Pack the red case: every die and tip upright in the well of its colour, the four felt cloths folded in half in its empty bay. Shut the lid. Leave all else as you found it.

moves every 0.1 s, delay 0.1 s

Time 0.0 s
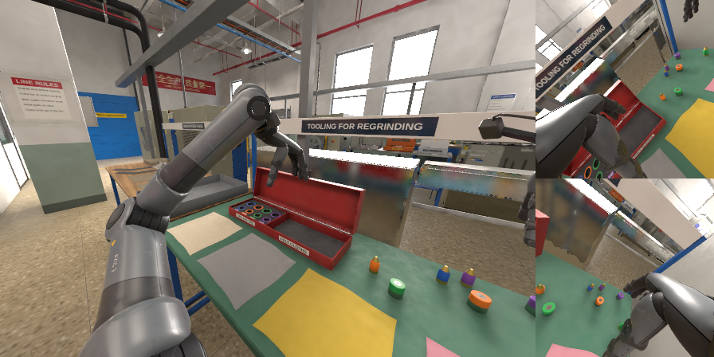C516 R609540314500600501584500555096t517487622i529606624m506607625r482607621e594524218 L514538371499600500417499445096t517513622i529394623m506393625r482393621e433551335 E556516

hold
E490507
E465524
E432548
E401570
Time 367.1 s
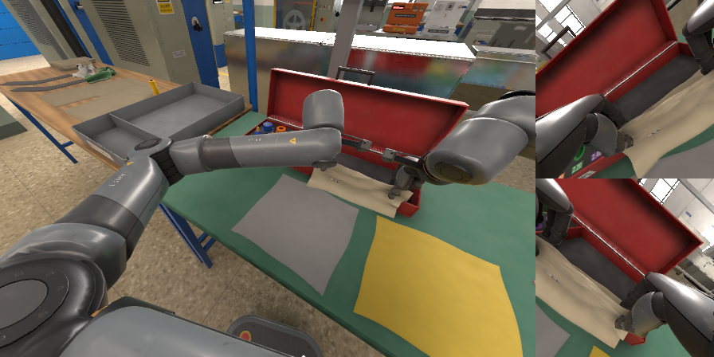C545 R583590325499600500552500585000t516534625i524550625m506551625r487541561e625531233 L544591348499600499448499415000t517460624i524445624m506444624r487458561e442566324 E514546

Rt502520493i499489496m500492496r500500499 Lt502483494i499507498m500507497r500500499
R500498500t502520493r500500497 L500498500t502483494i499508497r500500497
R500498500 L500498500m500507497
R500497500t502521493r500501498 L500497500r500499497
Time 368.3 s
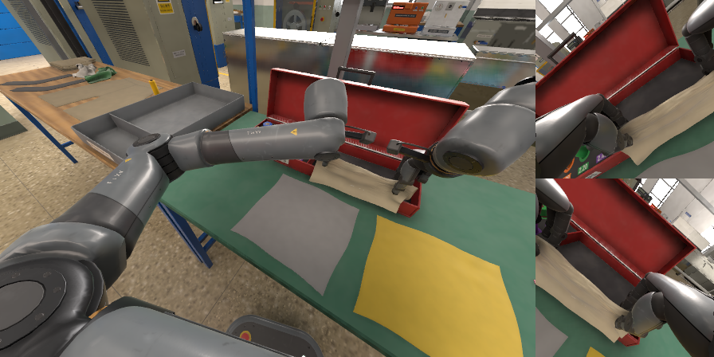C545 R583583325499600501552500585000t516534625i524549624m506550624r486543557e624530232 L544583348499600499448499415000t516459624i524444625m506445624r486457556e443562325 E514546

R500484500 L500484500
R500483500 L500483500
R500482500 L500482500
R500480500 L500480500
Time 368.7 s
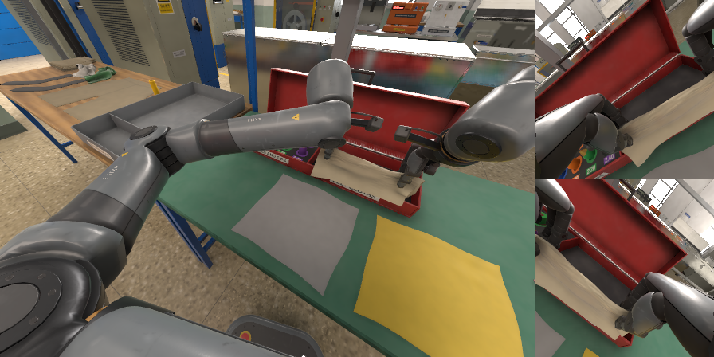C545 R583576325499600501552500585000t516534625i524549624m506550624r486543557e624528232 L544576348499600499448499415000t516459624i524444625m506445624r486457556e444558326 E514546

R500480500 L500479500
R500480500 L500480500
R500482500 L500481500
R500484500 L500483500
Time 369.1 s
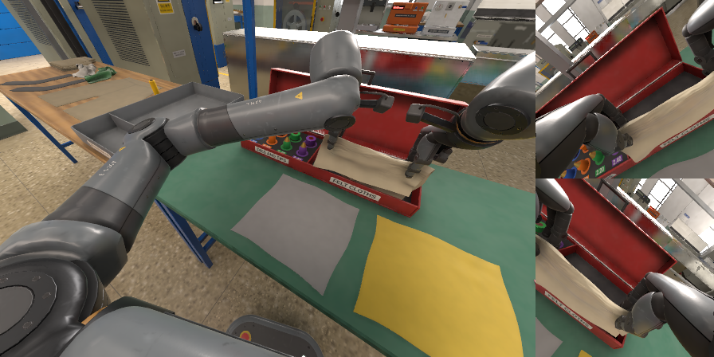C545 R583568325499600501552500585000t516534625i524549624m506550624r486543557e623527232 L544569349499600499448499414000t516459624i524444625m506445624r486457556e446555326 E514546

R500486500500500499500 L500486500
R500488500 L500489500
R499492500 L500492499
R499495500 L500494500
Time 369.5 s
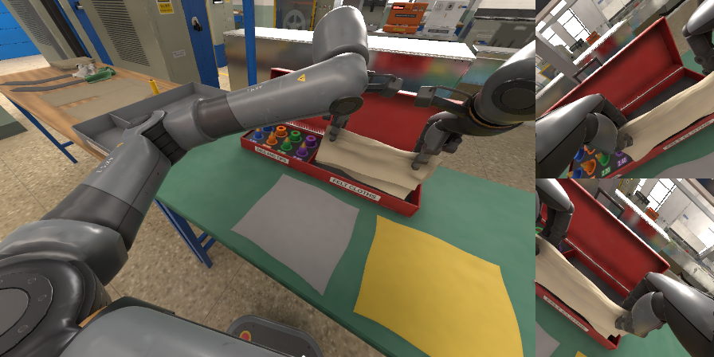C545 R583563325500600500552500585000t516534625i524549624m506550624r486543557e623526232 L544564349499600499448499414000t516459624i524444625m506445624r486457556e447552326 E514546

R500497500 L500497500
hold
hold
hold
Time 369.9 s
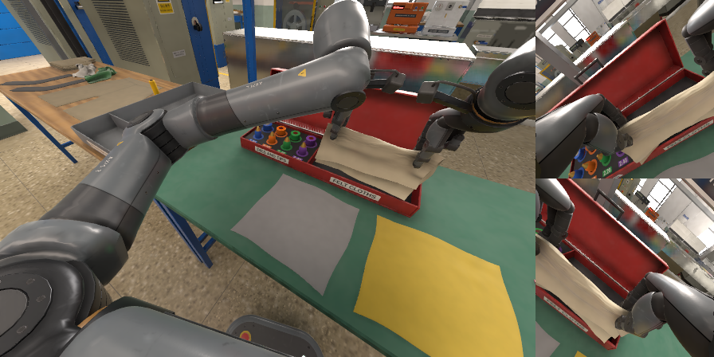C545 R583563325500600500552500585000t516534625i524549624m506550624r486543557e623526232 L544563349499600499448499414000t516459624i524444625m506445624r486457556e447552326 E514546

hold
hold
hold
hold
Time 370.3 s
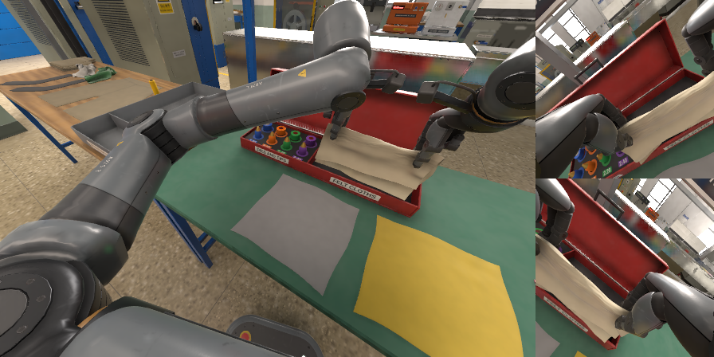C545 R583563325500600500552500585000t516534625i524549624m506550624r486543557e623526232 L544563349499600499448499414000t516459624i524444625m506445624r486457556e447552326 E514546

hold
hold
hold
hold
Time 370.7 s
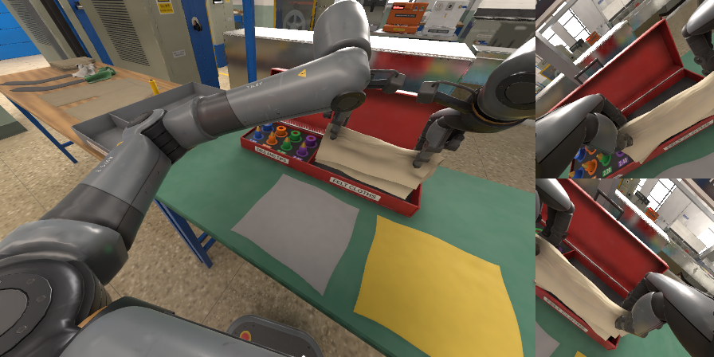C545 R583563325500600500552500585000t516534625i524549624m506550624r486543557e623526232 L544563349499600499448499414000t516459624i524444625m506445624r486457556e447552326 E514546

hold
R501500502 L501500502
R502500503 L502500503
R504500506 L505500506
R507500508500501500500 L507500508
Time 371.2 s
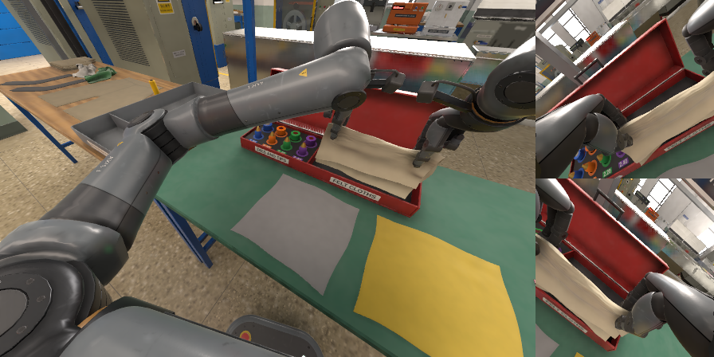C545 R584563326500600501552500585000t516534625i524549624m506550624r486543557e623526233 L545564350499600499448499414000t516459624i524444625m506445624r486457556e448552326 E514546

R509501511 L508500511500501500500
R509502512 L509500512
R509504512 L510502512
R508507510500501500500 L509504512
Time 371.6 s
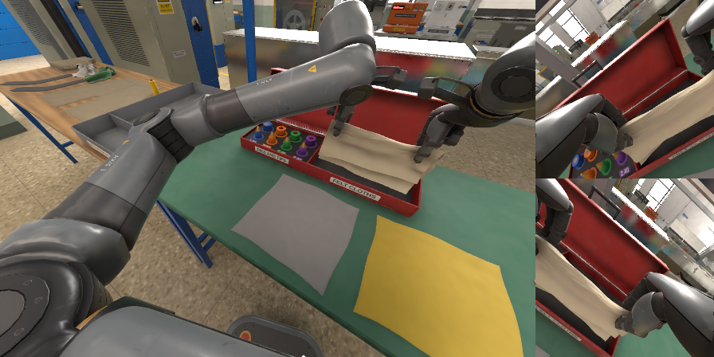C545 R588563331500600500553500585000t516534625i524549624m506550624r486543557e623527236 L549564355499600499447499415000t516459624i524444625m506445624r486457556e452551326 E514546

R505511507 L507509509
R502514503 L504513506
R500516499 L501516502
R499516498 L500516500
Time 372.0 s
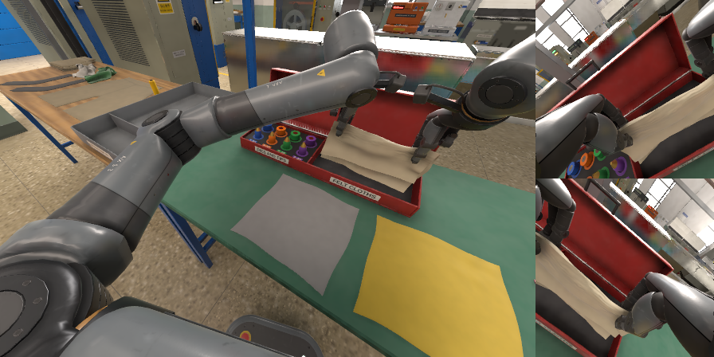C545 R589568333500600500554500584000t516534625i524549624m506550624r486543557e623528236 L551568358499600499447499415000t516459624i524444625m506445624r486457556e453553326 E514546

R499516498 L499516499
R498516497 L499516499
R497515496 L498516498
R497515495e500499497 L497516497
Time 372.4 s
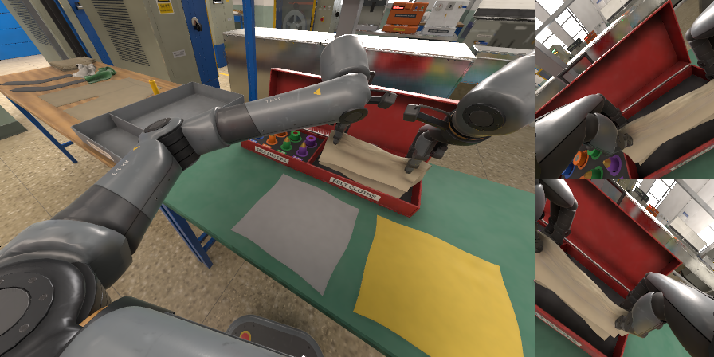C545 R588576332500600500554500584000t516534625i524549624m506550624r486543557e624529236 L551576357499600499447499415000t516459624i524444625m506445624r486457556e451557326 E514546

R497515494 L497515495
R496514495 L497515494e492507499
R497513496499500501500 L498513496499501500500e496503500
R499511499498500502500 L499511499498501501500
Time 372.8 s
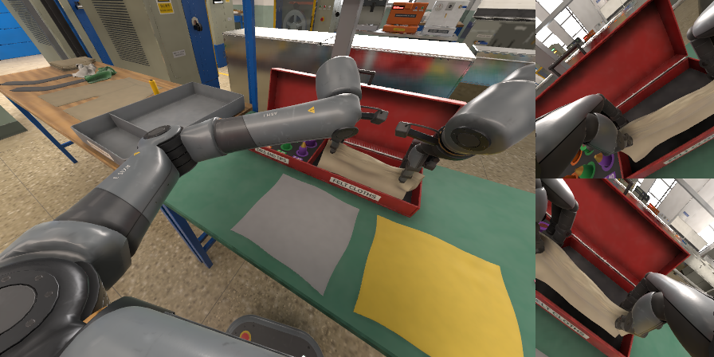C545 R587582330499600500554500584000t516534625i524549624m506550624r486543557e624530235 L550582355499600499447499415000t516459624i524444625m506445624r486457556e449560326 E514546

R501508501497500502500 L500508501496500502500
R502505503496500503500 L502505502495500503500
R502503504495500503500 L503503503495500503500
R502503504495499503500 L502502504496500503500
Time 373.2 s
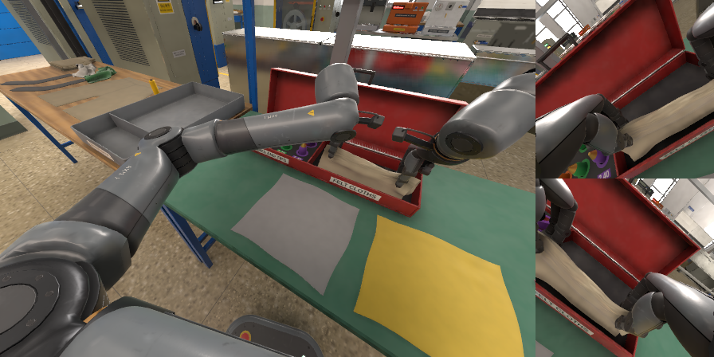C545 R587585331495600494554507584000t516534625i524549624m506550624r486543557e624531237 L550585356495600492447491416000t516459624i524444625m506445624r486457556e451559326 E514546

R503502505495500503500 L502502504496500503500
R503502505495500503500 L503503504495500503500
R503503504495500503500 L503503504495500503500
R503503504496500503500 L503503504495500502500
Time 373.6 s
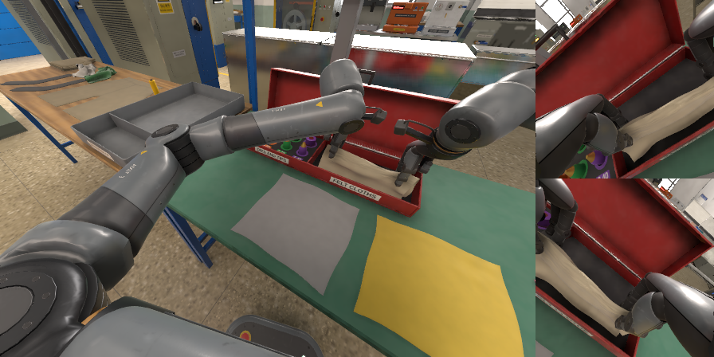C545 R588586332491599488553515583000t516534625i524549625m506550624r486543557e624532240 L551586357491599486448484416000t516459624i524444625m506445624r486457556e455558326 E514546

R502503504496500503500 L502502504495500502500
R503503504495500503500 L502503504496500503500
R503503504495500503500 L502503504496500503500
R503503504495500502500 L503503504495500503500
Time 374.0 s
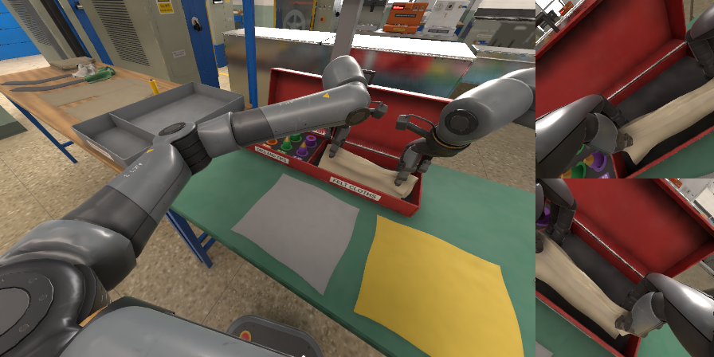C545 R590587334487597481552523582000t516534625i524549625m506550624r486543557e623533243 L552587359487597480448476418000t516459624i524444625m506445624r486457556e460557325 E514546

R502503504495500503500 L503503504495500503500
R502503504496500503500 L502504504496500503500
R502503504496500503500 L502504504495500503500
R502503504495500503500 L502503504495500503500
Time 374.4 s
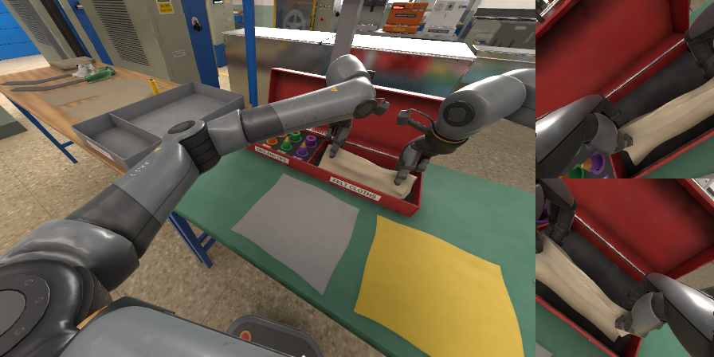C545 R591588335483595474551531580000t516534625i524549625m506550624r486543557e622534247 L553589360483595473450468420000t516459624i524444625m506445624r486457556e465556324 E514546

R502504504495500503500 L502503504496500502500
R503504504495500503500 L502504504496500502500
R502504504495500503500 L502504503495500503500
R502503503496500502500 L503504503495500503500
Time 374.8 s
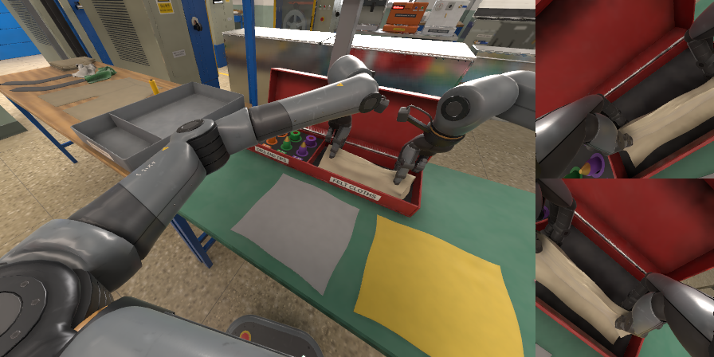C545 R591590337478592467549539578000t516534625i524549625m506550624r486543557e622536251 L554590362479592466451460422000t516459624i524444625m506445624r486457556e470555323 E514546

R502503503496500502500 L502504503496500503500
R502502503497500502500 L501503502497500502500
R501502502497500502500 L501502502498500501500
R501501501 L501501501498500501500
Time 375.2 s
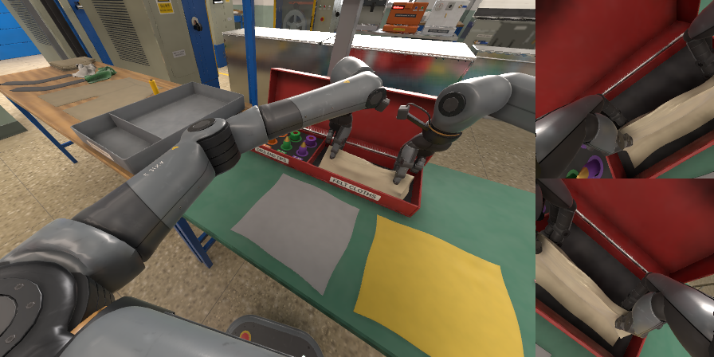C545 R592591338475589462548545575000t516534625i524549625m506550624r486543557e621537253 L554592363476589461453454425000t516459624i524444625m506445624r486457556e475554322 E514546

L501501500
R500500500500500500500
hold
L499500501
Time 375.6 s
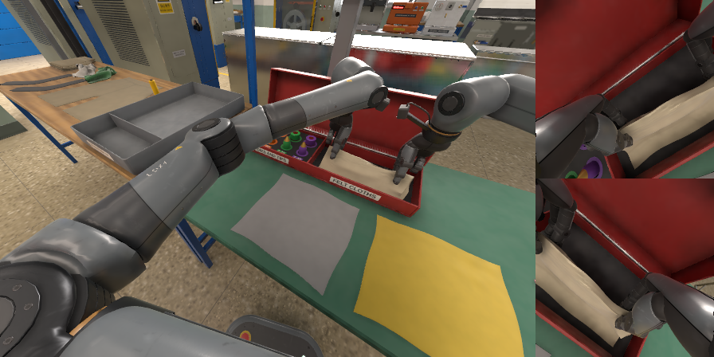C545 R592591338475589461547546575000t516534625i524549625m506550624r486543557e621537254 L555592363475588460453452425000t516459624i524444625m506445624r486457556e476553321 E514546

hold
hold
hold
R500500501 L501500500
R501501502 L501501501
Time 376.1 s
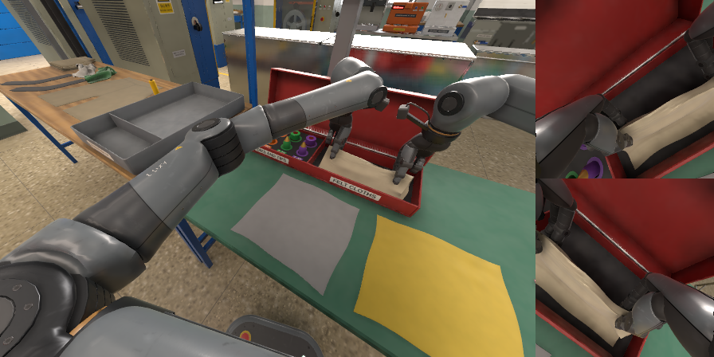C545 R592591338475589461547546575000t516534625i524549625m506550624r486543557e621537254 L555592363475588460453453425000t516459624i524444625m506445624r486457556e476553321 E514546

R502502503 L502502503
R502503503 L502502504
R502502503 L503502503
R502502503
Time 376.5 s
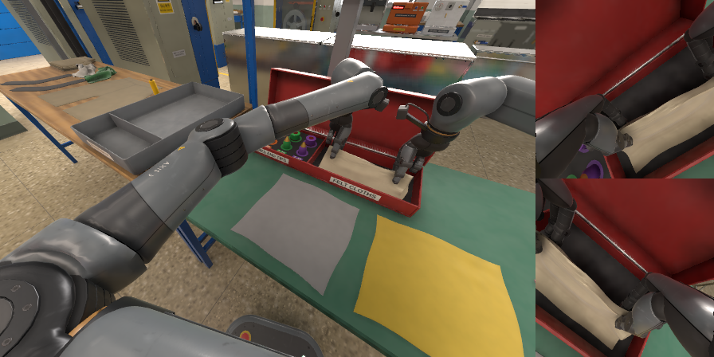C545 R593592340475589461547546575000t516534625i524549625m506550624r486543557e620537255 L555593365475588460453452425000t516459624i524444625m506445624r486457556e478553320 E514546

L501501501
hold
hold
L500499500
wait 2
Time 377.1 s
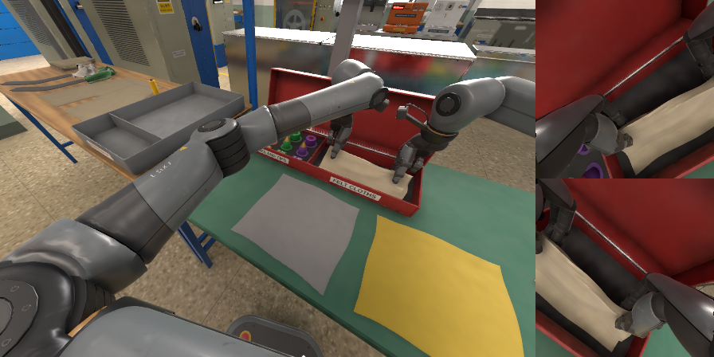C545 R594593340475589461547546575000t516534625i524549625m506550624r486543557e620538255 L556593365475588460453453425000t516459624i524444625m506445624r486457556e479553320 E514546

Ri499491496 L500500500
R500499500t501508497i500503500m500505500r500499502 Lt501497498i500497500m500496500r500501502
R501499501t500483501i503528504m500528503r500499505 L501499500501500500500t500523502i502477502m500478502r500503506
R501498501501500499500t501466499i504539502m500539501r500498509 L501499501501500499500t500540500i503467501m500467501r500502506
R500498501502500499500t501464499i504539500r500498507 L500499501501500499500t500540500m500466500r500501506
